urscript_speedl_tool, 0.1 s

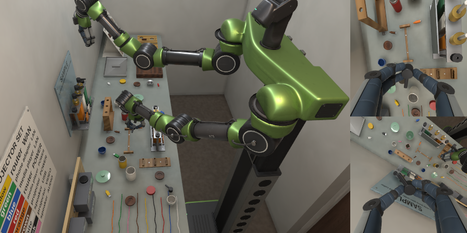R -399 645 1184, 0 100 0, 68 0 -73, 14, tips 0 -16 145, 12 15 146, -12 15 146. L -159 1052 998, -18 96 20, 98 20 -8, 13, tips 0 15 145, 12 -15 146, -12 -15 146. Base. Camera 1288, 5 69 72, 100 -7 0

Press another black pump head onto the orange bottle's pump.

speedl(in_tool([0.000, 0.000, 0.000, 0.00, 0.00, 0.00]), a=5) # right
rq_move(255) # right
set_thumb([0.000, 0.000, 0.000]) # right
set_index([0.000, 0.000, 0.000]) # right
set_middle([0.000, 0.000, 0.000]) # right
speedl(in_tool([0.052, 0.101, -0.016, -0.19, -0.24, -1.19]), a=5) # left
rq_move(255) # left
set_thumb([0.000, 0.000, 0.000]) # left
set_index([0.000, 0.000, 0.000]) # left
set_middle([0.000, 0.000, 0.000]) # left
set_base([0.000, 0.000, 0.00])
